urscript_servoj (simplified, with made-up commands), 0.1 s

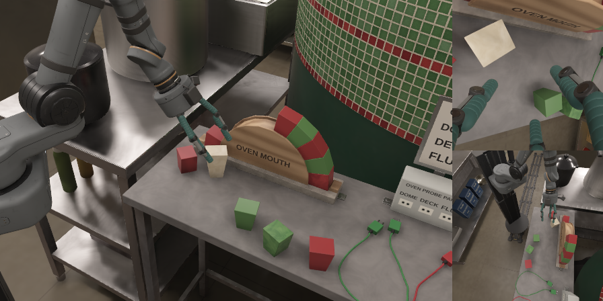R joints -23 2 22 142 -106 32 -161, 558 55 150, 45 -32 -84, 89 5 45, 82. Torso joints 936. Base. Camera 243 -756 819, 32 72 -62, 92 -38 3
servoj([-0.4012, 0.0273, 0.3884, 2.4782, -1.8421, 0.5548, -2.8156])
rq_move(92)
set_torso([0.936])
set_base([0.000, 0.000, 0.0000])

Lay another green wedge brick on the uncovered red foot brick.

servoj([-0.3477, 0.0027, 0.3964, 2.5240, -1.9773, 0.5696, -2.7997])
set_base([0.000, 0.000, -0.0002])
